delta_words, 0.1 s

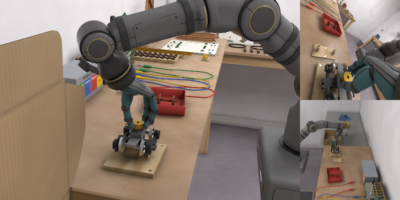R -13 314 725, 0 100 0, 84 0 54, 20, tips 11 23 104, 18 56 106, 3 55 105. Base. Camera 404, 2 34 94, 100 -5 0

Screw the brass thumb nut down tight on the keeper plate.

R left 1 ccw 5 open 1t500499500i500502500m500501500 B500500500
